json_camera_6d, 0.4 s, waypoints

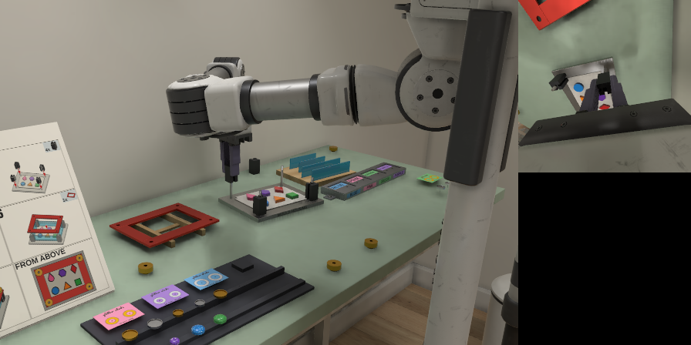R -66 -9 1320, 2 95 32, -62 -24 75, 21. Base. Camera 499, 3 -95 -32
{"arm": {"position": [-0.066, -0.009, 1.320], "rotation": [-0.786, 0.209, -0.582, -0.618, -0.241, 0.748], "gripper": 0.021}, "base": [0.000, 0.000, 0.000]}

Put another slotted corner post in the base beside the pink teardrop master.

{"arm": {"position": [-0.065, 0.000, 1.323], "rotation": [-0.786, 0.195, -0.587, -0.618, -0.257, 0.743], "gripper": 0.012}, "base": [0.000, 0.000, 0.000]}
